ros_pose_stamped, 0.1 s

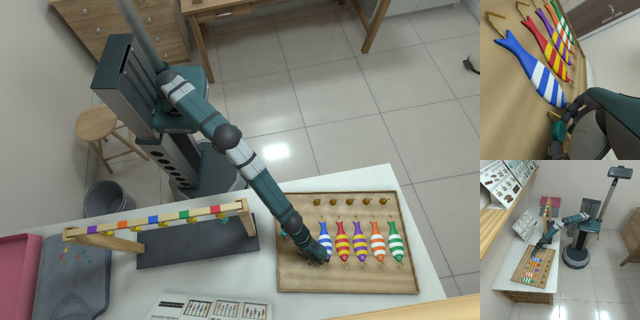R 606 -551 784, -11 -38 -92, 96 -30 0, 20, tips 16 23 106, 17 71 107, 6 43 74. Base. Camera 449 -624 1908, -12 39 -91, 99 8 -10
pose: {position: {x: 0.6062, y: -0.5507, z: 0.7842}, orientation: {x: 0.789, y: 0.581, z: -0.161, w: 0.121}}
gripper: {position: 0.0195}
thumb: {thumb_x: 0.0165, thumb_y: 0.0228, thumb_z: 0.1063}
index: {index_x: 0.0167, index_y: 0.0712, index_z: 0.1074}
middle: {middle_x: 0.0061, middle_y: 0.0434, middle_z: 0.0740}
base: {forward: 0.0000, left: 0.0000, turn_left: 0.000}

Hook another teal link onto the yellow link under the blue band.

pose: {position: {x: 0.6061, y: -0.5502, z: 0.7824}, orientation: {x: 0.788, y: 0.582, z: -0.161, w: 0.120}}
gripper: {position: 0.0127}
thumb: {thumb_x: 0.0175, thumb_y: 0.0278, thumb_z: 0.1063}
index: {index_x: 0.0177, index_y: 0.0662, index_z: 0.1074}
middle: {middle_x: 0.0061, middle_y: 0.0435, middle_z: 0.0739}
